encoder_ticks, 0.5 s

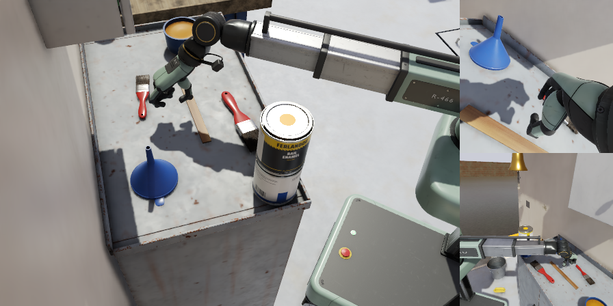R joints -13 93 151 140 24 -63 -41, 784 247 47, 0 1 -100, 66 75 0, 21, tips 16 22 106, 17 72 108, 6 43 74, -10 40 66. Torso joints 607. Camera 291 885 877, 27 -54 -79, -88 -48 2
1903,3102,151,140,2319,1328,1578,21,16,22,106,17,72,108,6,43,74,-10,40,66,607

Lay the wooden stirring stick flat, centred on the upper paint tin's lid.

1933,3078,128,118,2331,1337,1548,21,16,22,107,16,72,108,6,43,74,-10,40,66,607
